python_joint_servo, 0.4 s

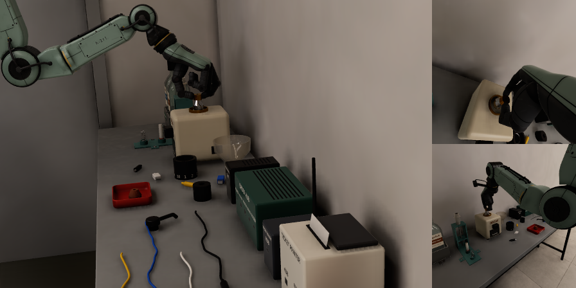R joints 26 7 107 -7 -77 11, 565 -240 166, 2 0 -100, 80 -60 2, 7, tips 15 37 129, 24 72 131, 8 54 76, -14 52 67. Torso joints 735. Camera -233 -1767 528, 47 84 -27, 86 -50 -6
arm.servo_j([0.452, 0.118, 1.870, -0.117, -1.337, 0.186])
arm.gripper.move(0.007)
arm.move_thumb(0.015, 0.037, 0.129)
arm.move_index(0.024, 0.072, 0.131)
arm.move_middle(0.008, 0.054, 0.076)
arm.move_ring(-0.014, 0.052, 0.067)
torso.move(0.735)

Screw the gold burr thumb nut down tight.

arm.servo_j([0.448, 0.120, 1.894, -0.127, -1.354, 0.196])
arm.gripper.move(0.012)
arm.move_thumb(0.016, 0.032, 0.129)
arm.move_index(0.024, 0.078, 0.131)
arm.move_ring(-0.014, 0.052, 0.068)
